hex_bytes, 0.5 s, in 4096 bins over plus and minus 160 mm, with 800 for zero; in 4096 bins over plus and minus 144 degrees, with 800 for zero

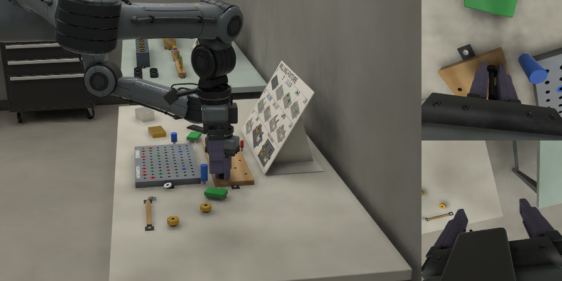R 0 486 1179, 0 100 0, 4 0 -100, 94. L 22 763 1718, 0 100 0, -92 0 39, 18. Base. Camera 793, -1 35 93, 100 2 0

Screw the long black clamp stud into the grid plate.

8008008008008008000007F47FB7FE800800800FF5800800800
